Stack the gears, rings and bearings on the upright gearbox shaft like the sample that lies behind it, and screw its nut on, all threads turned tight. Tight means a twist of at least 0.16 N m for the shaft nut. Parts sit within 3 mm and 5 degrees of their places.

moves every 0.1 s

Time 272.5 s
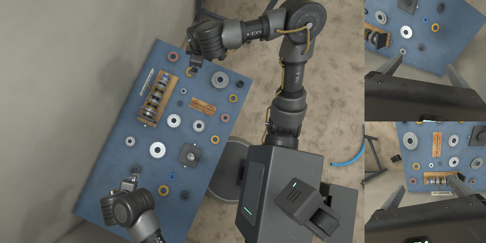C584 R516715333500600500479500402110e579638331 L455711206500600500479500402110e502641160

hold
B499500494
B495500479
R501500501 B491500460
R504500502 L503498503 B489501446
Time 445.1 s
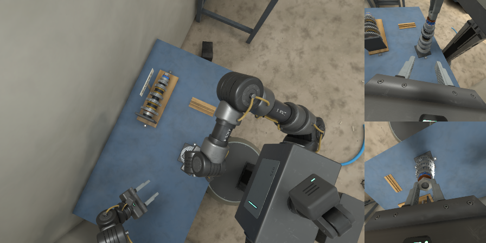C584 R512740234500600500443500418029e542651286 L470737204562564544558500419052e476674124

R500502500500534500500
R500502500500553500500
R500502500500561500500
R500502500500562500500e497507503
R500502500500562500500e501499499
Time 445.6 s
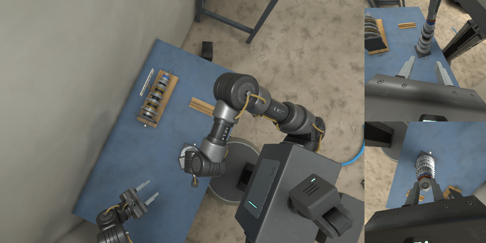C584 R512741234500600500401500484029e540654287 L470737204562564544558500419052e476674124

R499502500500561500500
R499501500500561500500e498504501
R499501500500562500500e500500500
R499501500500562500500e501497499
R499501500500562500500
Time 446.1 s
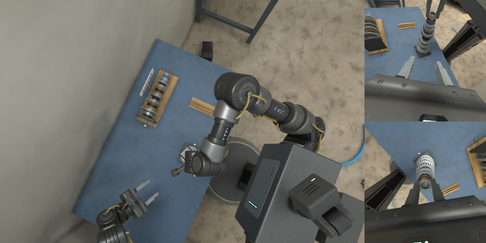C584 R512741234500600500437500577029e540654287 L471737204562564544558500419052e476674124

R499501500500561500500e499502501
R499501500500562500500e501499499
R499501500500562500500
R499501500500562500500e499501500
R499501501500562500500e501497499
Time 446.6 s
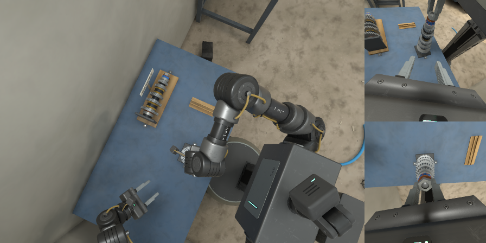C584 R512741234500600500536500593029e540655287 L471737204562564544558500419052e476674124

R499501501500561500500
R499501501500562500500e498504501
R499501501500561500500e501499499
R499501501500562500500
R499501501500562500500e499502500
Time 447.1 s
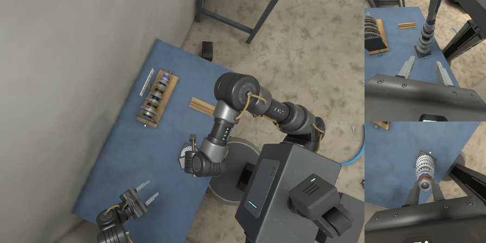C584 R512741234500600500599500516029e540654287 L471737204562564544558500419052e476674124

R499501501500561500500e501497499
R499500501500562500500
R499500501500562500500e498503501
R500500501500556500500
R500500501500544500500e501498499
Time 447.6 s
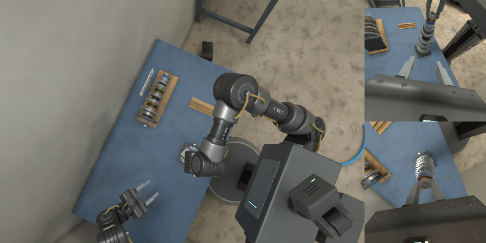C584 R512741234500600500565500424029e539655288 L470737204562564545558500419052e476674124

R500500501500529500500e504493497
hold
R500500501500504500500
hold
hold
